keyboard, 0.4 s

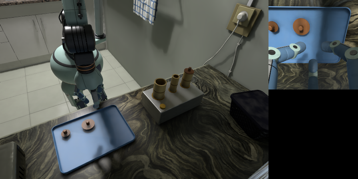R -146 450 434, 0 100 1, 100 0 0, 32, tips 0 -24 146, 21 12 146, -21 12 147. Camera 1453, 2 67 75, 100 -3 0

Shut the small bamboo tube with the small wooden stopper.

> a77 f37 s34
